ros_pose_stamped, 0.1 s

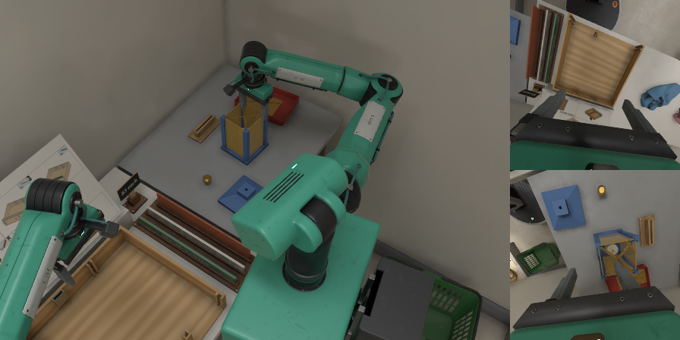R 410 -570 250, 0 -2 -100, 97 -26 1, 72. L 489 108 414, 0 0 -100, 0 100 0, 110. Base. Camera -16 390 1316, 24 -56 -79, -91 -41 1
right_pose: {position: {x: 0.4097, y: -0.5702, z: 0.2499}, orientation: {x: 0.794, y: 0.608, z: -0.007, w: 0.009}}
right_gripper: {position: 0.0717}
left_pose: {position: {x: 0.4893, y: 0.1084, z: 0.4136}, orientation: {x: 0.000, y: -1.000, z: -0.001, w: 0.001}}
left_gripper: {position: 0.1100}
base: {forward: 0.0000, left: 0.0000, turn_left: 0.000}

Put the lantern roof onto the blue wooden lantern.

right_pose: {position: {x: 0.3984, y: -0.5315, z: 0.2215}, orientation: {x: 0.794, y: 0.608, z: -0.008, w: 0.006}}
right_gripper: {position: 0.0786}
left_pose: {position: {x: 0.4890, y: 0.1084, z: 0.4139}, orientation: {x: 0.000, y: -1.000, z: 0.000, w: 0.000}}
